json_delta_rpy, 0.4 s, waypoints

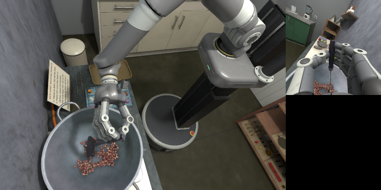R 599 371 439, -8 99 -10, 90 12 41, 9, tips 0 -22 175, 30 11 178, 0 11 178, -30 10 177. Base. Camera 615 505 950, -21 -47 -86, -98 11 18

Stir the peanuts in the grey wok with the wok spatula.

{"arm": {"position": {"x": 21.8, "y": 5.0, "z": 4.5}, "rotation": {"roll": 12.4, "pitch": -6.2, "yaw": -0.9}, "grip": 0.00, "thumb": {"thumb_x": 0.0, "thumb_y": 27.8, "thumb_z": -12.7}, "index": {"index_x": 0.0, "index_y": -15.1, "index_z": -6.9}, "middle": {"middle_x": 0.0, "middle_y": -17.5, "middle_z": -8.5}, "ring": {"ring_x": 0.0, "ring_y": -13.8, "ring_z": -6.1}}}
